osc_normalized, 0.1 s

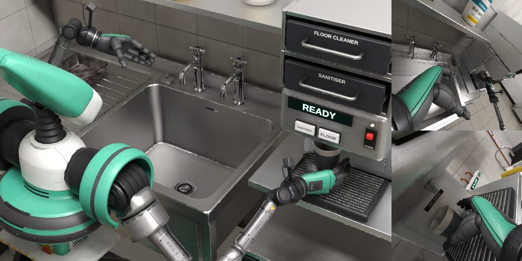R 571 -507 70, 95 29 -9, 29 -96 0, 96, tips 15 -12 123, 21 106 124, 4 106 125, -13 107 122, -28 104 102. L 455 69 295, -21 -89 -40, -97 13 21, 96, tips 15 12 123, 21 -106 124, 4 -106 125, -13 -107 122, -28 -104 102. Camera -730 -995 1181, 65 48 -59, 56 -83 -5

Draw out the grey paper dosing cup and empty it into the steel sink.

[0.073, 0.020, -0.006, 0.000, 0.000, 0.000, -1.00, 0.000, 0.012, 0.006, 0.000, -0.012, 0.006, 0.000, -0.018, 0.000, 0.000, -0.018, 0.000, 0.000, -0.012, 0.006, 0.000, 0.000, 0.000, 0.000, 0.000, 0.000, -1.00, 0.000, 0.000, 0.000, 0.000, 0.000, 0.000, 0.000, 0.000, 0.000, 0.000, 0.000, 0.000, 0.000, 0.000, 0.000]
